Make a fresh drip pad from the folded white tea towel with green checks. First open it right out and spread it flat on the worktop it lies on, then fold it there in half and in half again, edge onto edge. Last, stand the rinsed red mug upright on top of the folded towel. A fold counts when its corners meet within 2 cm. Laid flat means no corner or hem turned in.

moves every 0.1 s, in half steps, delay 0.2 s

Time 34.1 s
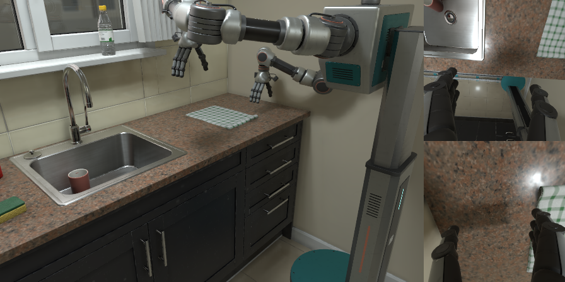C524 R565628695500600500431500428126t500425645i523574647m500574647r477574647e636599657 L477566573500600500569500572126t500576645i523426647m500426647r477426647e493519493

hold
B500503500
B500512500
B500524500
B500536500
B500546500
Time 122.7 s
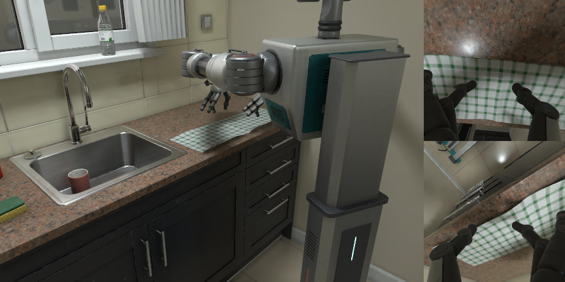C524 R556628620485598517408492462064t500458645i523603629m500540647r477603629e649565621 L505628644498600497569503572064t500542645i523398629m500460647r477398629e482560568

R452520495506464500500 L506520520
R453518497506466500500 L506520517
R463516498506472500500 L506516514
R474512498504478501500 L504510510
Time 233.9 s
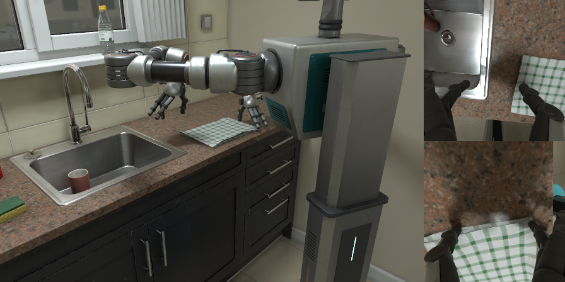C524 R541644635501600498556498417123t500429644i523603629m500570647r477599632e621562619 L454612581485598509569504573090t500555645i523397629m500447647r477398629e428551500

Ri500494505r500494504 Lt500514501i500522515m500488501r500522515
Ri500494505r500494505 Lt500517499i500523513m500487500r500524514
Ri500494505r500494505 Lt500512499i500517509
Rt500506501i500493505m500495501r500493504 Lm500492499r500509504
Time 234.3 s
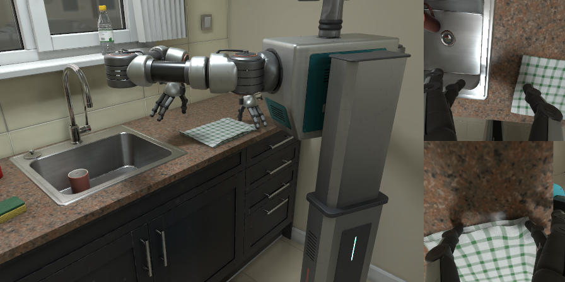C524 R540644636501600498556498417113t500433645i523596634m500563648r477596635e621562619 L454612581485598509569504573116t500568646i523417643m500434648r477417643e428551500

Rt500506501r500494504 Lt500504499
Rt500506501i500497502m500495501r500495503
Rt500506501i500497502m500495501r500494503 Lt500501500i500501500
Rt500505501i500498501m500497501r500497502
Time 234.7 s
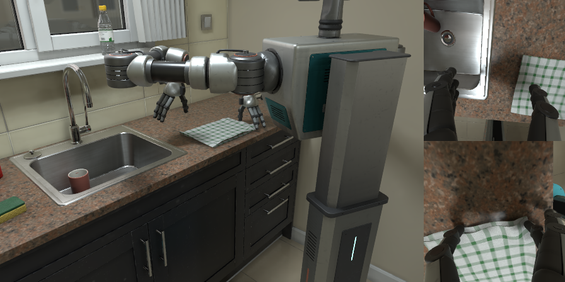C524 R540644636501600498556498417110t500435645i523590639m500562648r477589639e621562619 L454612581485598509569504573126t500575645i523425647m500426647r477425646e428551500

Rt500503500i500500499m500499500r500501500 L491502494501500501500t500496500i500504500m500503500r500504500
R501502499i500502498m500500499r500505497 L464506465506496506500t500490500i500509500m500509500r500510500
R501494499t500502500i500505497m500501499r500506496 L438510435509492508500t500494501i500501500m500501500r500501500
R501482499i500506496r500507495 L426512418509490511500t500494502i500502501m500503501r500502501e492500393
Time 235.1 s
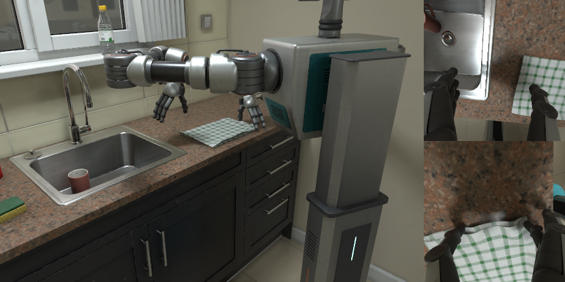C524 R541644636501600498556498417107t500437645i523589639m500561647r477588640e621562619 L449613576482598512567504574120t500569645i523432647m500432647r477432647e428551495

R507470501i500506496m500502500r500507495 L425512416510488513500t500499500i500503500m500503500r500503500e498498390
R537464516499502501500t500494500i500510492m500505500r500511492 L426512418510488513500t500498499i500504500m500504500r500504500e507500390
R566466530494506506500r500509493 L426512421510490513500i500502499m500503499r500503499
R577482533492514514500 L428512422510490513500t500498499i500502499m500502499r500503499
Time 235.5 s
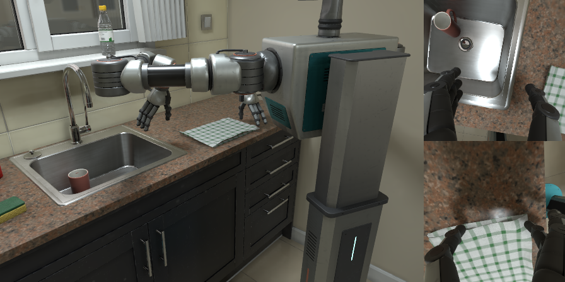C524 R544638637501600498556497417110t500436645i523597634m500564647r477597634e625558621 L434616560473595517561503579115t500567646i523435648m500435647r477434647e428552471

R577500527490518521500e609506505 L428512422510490513500t500498501i500501500m500501500r500501500
R575508523488520524500e610510498 L428512422509488511500t500491502i500505501m500505501r500505501
R573510523486522526500 L427514423509488511500t500500501i500501500m500501500r500501500
R573512523488522524500 L424522438509490511500t500496500i500503500m500503500r500504500
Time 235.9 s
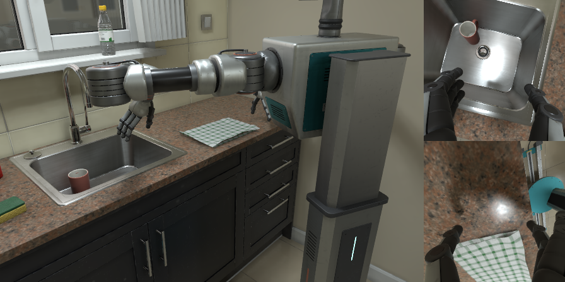C524 R560636643486599491545498411118t500431645i523602630m500567647r477602630e648558622 L418618543463591521554502584110t500564646i523436647m500437647r477437647e433552449

R571512521489522523500 L423530459509492511500t500503498i500499499m500498499r500499499
R555510517490516519500 L419542483507492510500t500499499i500501500m500501500r500501500
R534506514493510513500 L417554503506494508500t500503499i500498500m500498500r500498500
R514504505497506506500 L415562518504494507500i500499500r500498500
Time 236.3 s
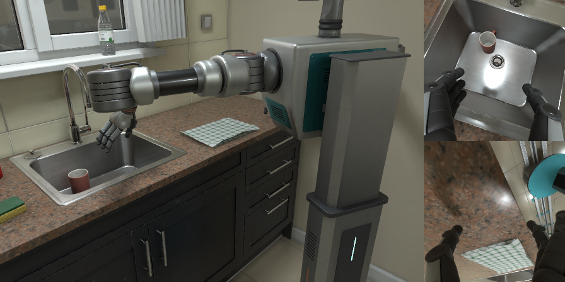C524 R574638647468594487531497405118t500431645i523602629m500567647r477602630e667563618 L401625533455586524548501588107t500563646i523438647m500438647r477439647e437551440

R501502501 L416566527504494507500
L421570530504496507500
L427574530504496504500
L434580531
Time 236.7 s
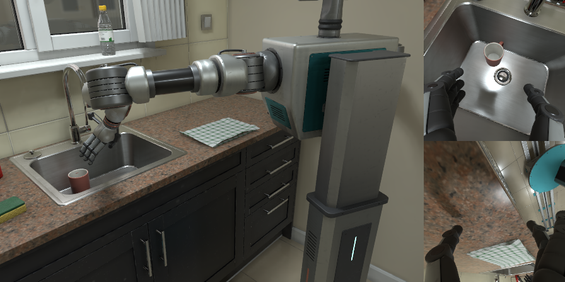C524 R576639648465593486529497404118t500431645i523602629m500567647r477602630e670564617 L383639537450583525545500589110t500565645i523437647m500437647r477437647e432553451

L443582531e479522585
L455568526500500503500
L469546520
L487526510
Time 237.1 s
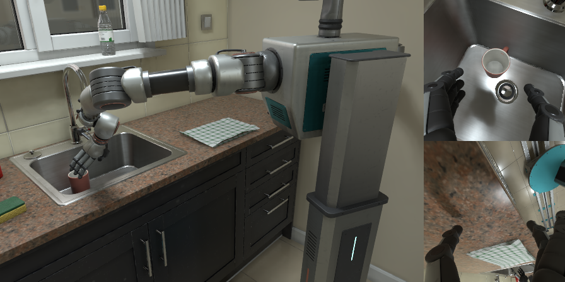C524 R576639648465593486529497404118t500431645i523602629m500567647r477602630e670563617 L370655543449582525544500590110t500565645i523437647m500437647r477437647e428558467

hold
hold
hold
L475534515
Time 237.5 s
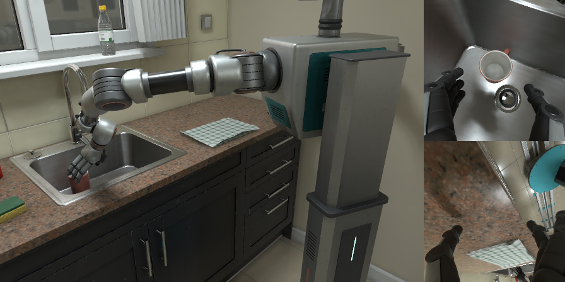C524 R576639648465593486529497404118t500431645i523602629m500567647r477602630e670563617 L368659544448582525544500590110t500565645i523437647m500437647r477437647e428559471

L454564528
L455564529
L465550522
L475534515
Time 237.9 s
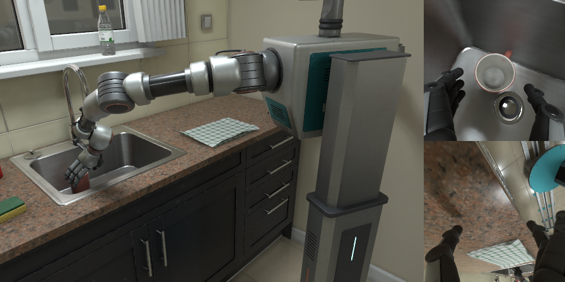C524 R576639648465593486529497404118t500431645i523602629m500567647r477602630e670563617 L361669548449582525544500590110t500565645i523437647m500437647r477437647e428566483

L483522509
L492512506
hold
hold
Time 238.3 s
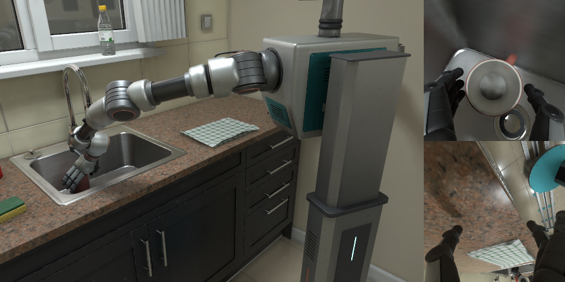C524 R576639648465593486529497404118t500431645i523602629m500567647r477602630e670563617 L357674550448582525544500590110t500565645i523437647m500437647r477437647e430573488

L500500500
hold
Lt500496500i500502500m500502500r500502500
Lt500494500i500504500m500504500r500505500
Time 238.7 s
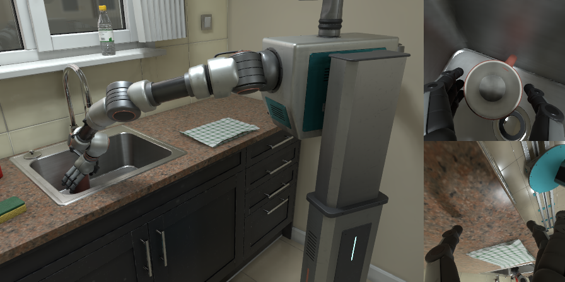C524 R576639648465593486529497404118t500431645i523602629m500567647r477602630e670563617 L356674550448582525544500590110t500565645i523437647m500437647r477437647e430573489

Lm500504500
Li500504500m500504500r500505500
Li500504500m500504500r500505500
Lt500499500i500504500m500504500r500505500
Lt500498500i500504500m500505500r500505500
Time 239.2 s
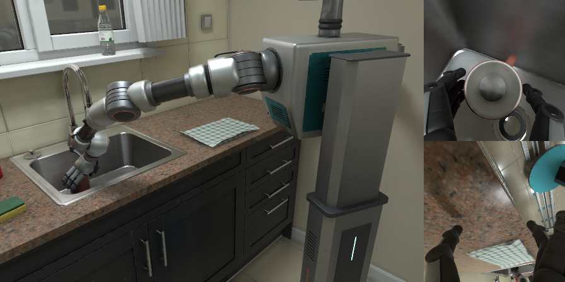C524 R576639648465593486529497404118t500431645i523602629m500567647r477602630e670563617 L357674550448582525544500590098t500559645i523444647m500443647r477445647e430573489

Lt500497500i500504500m500505500r500505500
Lt500497500i500504500m500505500r500505500
Lt500497500i500504500m500505500r500505500
Lt500496500i500504500m500505500r500505500
Lt500496500i500504500m500505500r500505500
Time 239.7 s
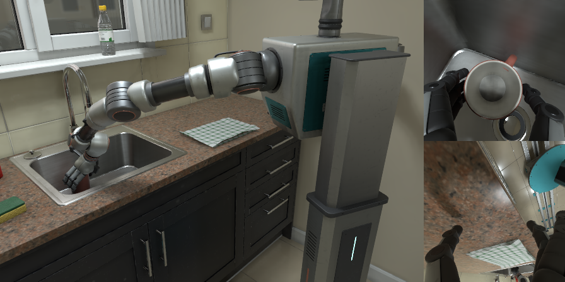C524 R576639648465593486529497404118t500431645i523602629m500567647r477602630e670563617 L356674550448582525544500590091t500557645i523448647m500448647r477450647e430573489

Lt500496500i500504500m500505500r500505500
Lt500496500i500504500m500505500r500505500
Lt500495500i500505500m500499500r500505500
Lt500495500i500505500m500499500r500505500
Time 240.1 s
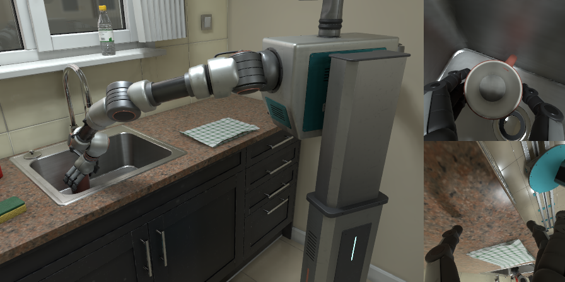C524 R576639648465593486529497404118t500431645i523602629m500567647r477602630e670563617 L356674550448582525544500590082t500553645i523452647m500453647r477456647e430573489

Lt500495500i500505500r500501500
Lt500496500i500505500
Lt500496500i500505500r500499500
Lt500501500i500505500
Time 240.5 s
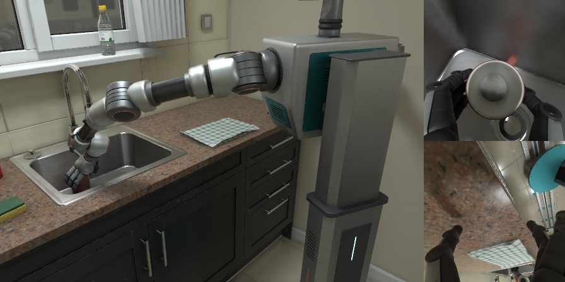C524 R576639648465593486529497404118t500431645i523602629m500567647r477602630e670563617 L356674550448582525544500590078t500548645i523458647m500453647r477459647e430573489

Lt500500499i500501500m500501500r500501500
Lt500491500i500504500m500505500r500505500
Lt500482498i500508499m500509500r500510499
Lt500476497i500511499m500512500r500512499
Lt500478497i500512499
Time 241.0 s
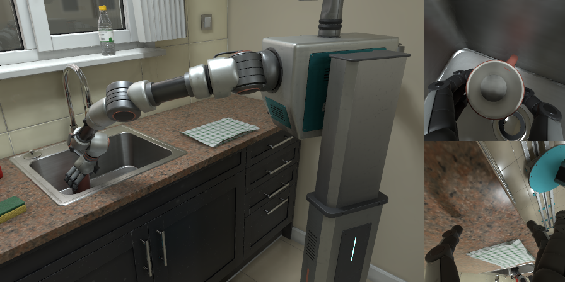C524 R576639648465593486529497404118t500431645i523602629m500567647r477602630e670563617 L357674550448582525544500590072t500545645i523460647m500455647r477459647e430573489

Lt500476496i500514498m500513499r500514498
hold
Lm500512499
hold
L501498499
L501488499
L501476499
L511466491
L528458483
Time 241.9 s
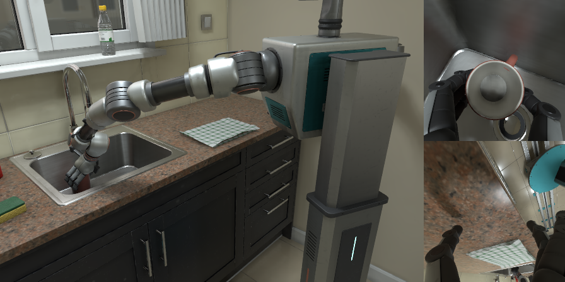C524 R576639648465593486529497404118t500431645i523602629m500567647r477602630e670563617 L357673550448582525544500590071t500545645i523461647m500456647r477460646e429571487

L550450468
L570446454
L580444449
L581442448
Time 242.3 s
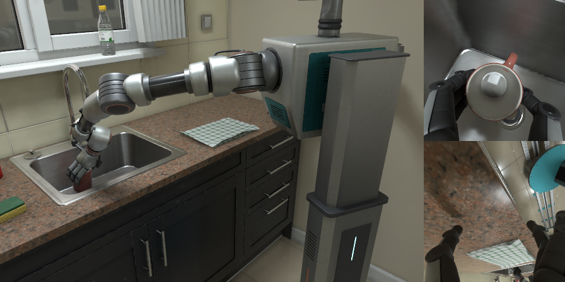C524 R576639648465593486529497404118t500431645i523602629m500567647r477602630e670563617 L365664545448582525544500590071t500545645i523462647m500456647r477460646e428561473

L578440453
L574438458
L570430468500502497500
L563418478500504497500e530488423
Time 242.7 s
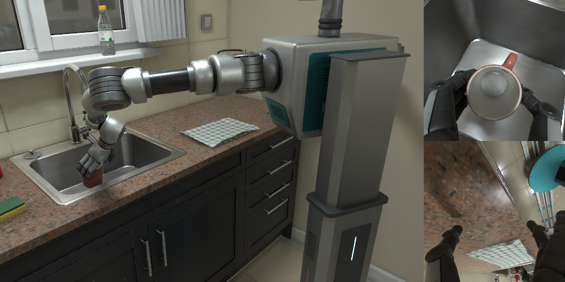C524 R576639648465593486529497404118t500431645i523602629m500567647r477602630e670564617 L382651535448582525544500590071t500545645i523462647m500456647r477460646e432554453

L556410488500504500500e530494434
L552406498500506500500e526496447
L554414510499508499500e516496469
L560430522499508499500e507500487
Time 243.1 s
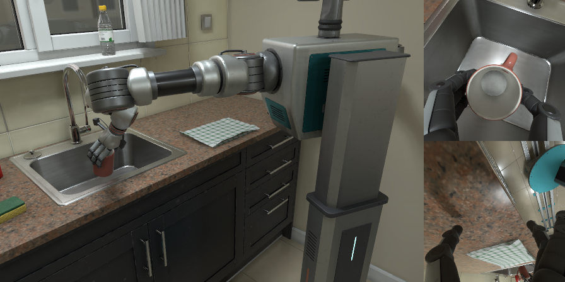C524 R576639648465593486529497404118t500431645i523602629m500567647r477602630e670564617 L395633530449582527546500589071t500545645i523462647m500456647r477460646e438552438

L567452537500508500500
L574470550500508500500
L580486561501508499500
L583496566501508499500
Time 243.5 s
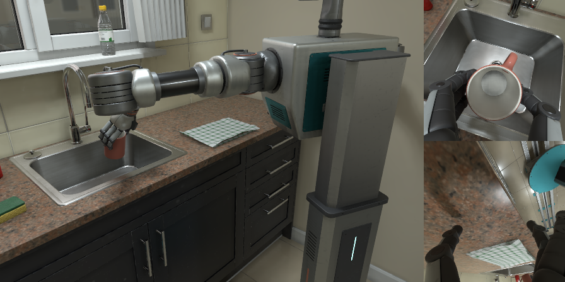C524 R576639648465593486529497404118t500431645i523602629m500567647r477602630e670564617 L409620536450582529551500586071t500545645i523462647m500456647r477460646e437552440

L585498568500508500500
L586498569499508499500
L586500569500510500500
L585500568500510500500
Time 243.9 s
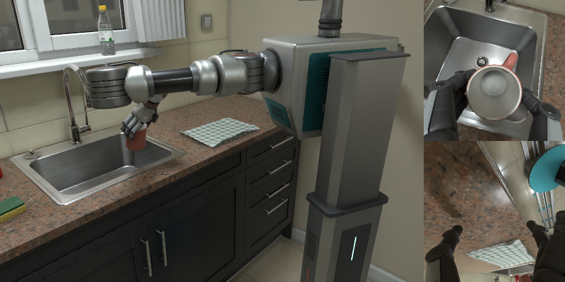C524 R576639648465593486529497404118t500431645i523602629m500567647r477602630e670564617 L429619553453582533557500582071t500545645i523462647m500456647r477460646e430552457

L585498565500508500500e485498611
L586498566500508500500
L585496568500510500500
L585498568500510500500
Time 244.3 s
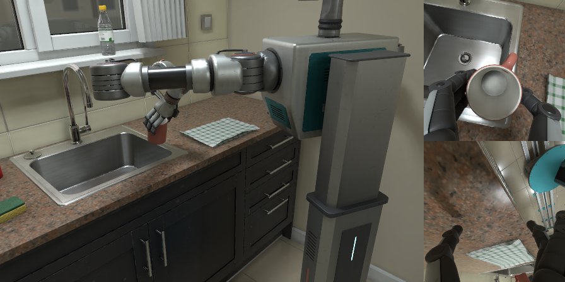C524 R576639648465593486529497404118t500431645i523602629m500567647r477602630e670564617 L445619566454582535561500579071t500545645i523462647m500456647r477460646e427553481

L585498568501508499500
L585498568501508499500e526502614
L583498566500508500500e532500611
L583498566500510500500e540500605
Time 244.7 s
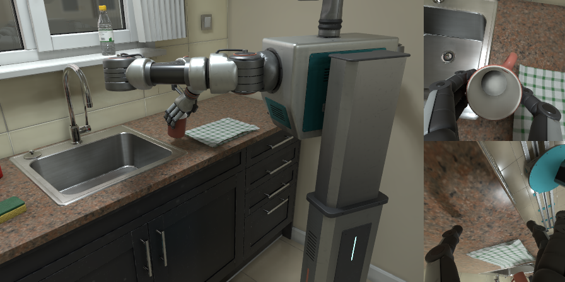C524 R576639648465593486529497404118t500431645i523602629m500567647r477602630e670564617 L464619582457582538566500575071t500545645i523462647m500456647r477460646e430554507

L586498566500510500500
L586498566501508499500
L585498565501508499500
L583500566503510500500
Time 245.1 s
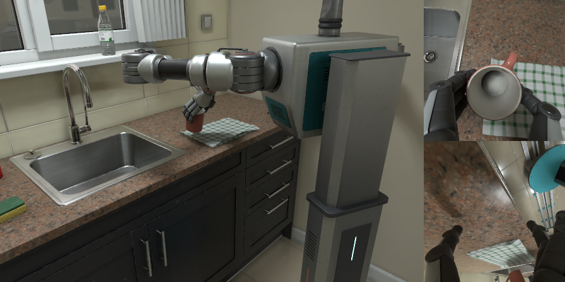C524 R576639648465593486529497404118t500431645i523602629m500567647r477602630e670563617 L482619597460582540571500570071t500545645i523462647m500456647r477460646e440555530

L579514565501508501500
L569528558500506500500
L549534542
L527534526
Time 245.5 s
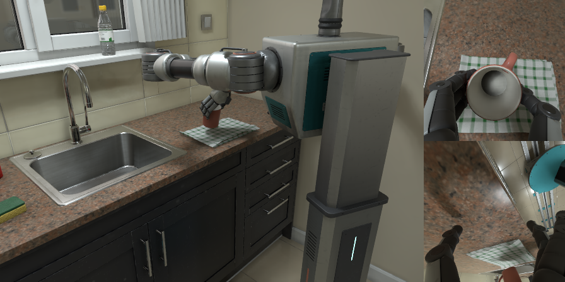C524 R576639648465593486529497404118t500431645i523602629m500567647r477602630e670563617 L500621612462582543575500566071t500545645i523462647m500456647r477460646e453558547

L512530511
L501524501
L500516500
L500516497
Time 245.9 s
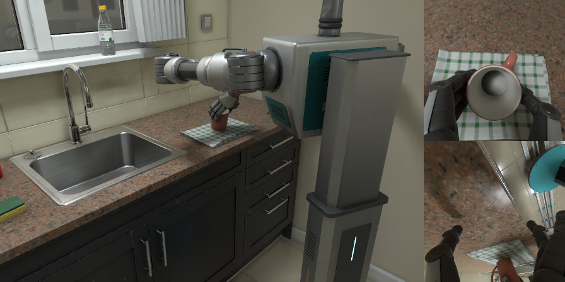C524 R576639648465593486529497404118t500431645i523602629m500567647r477602630e670563617 L505629617462582543576500566071t500545645i523462647m500456647r477460646e457562551

hold
hold
hold
hold
